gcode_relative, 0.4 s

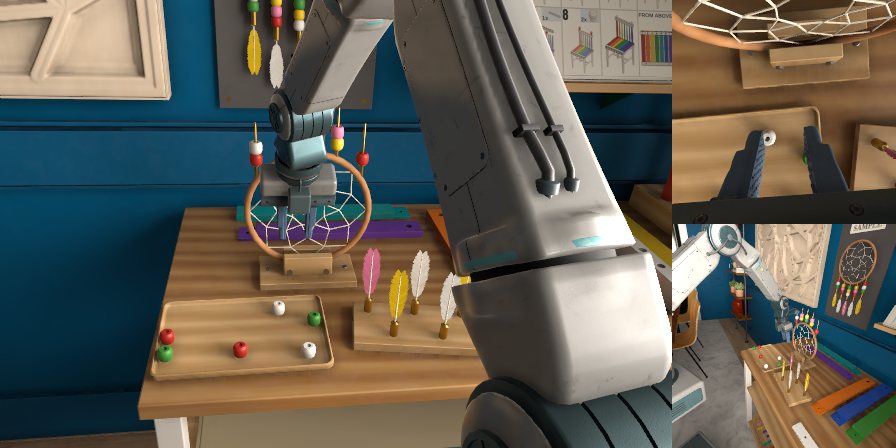R 641 -159 156, 25 -12 -96, -45 -89 0, 31. Base. Camera -22 242 590, 71 -52 -48, -56 -82 5

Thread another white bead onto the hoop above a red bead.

G91 G1 X-3.8 Y30.3 Z-72.4 A0.7 B1.3 C0.0 S30.6
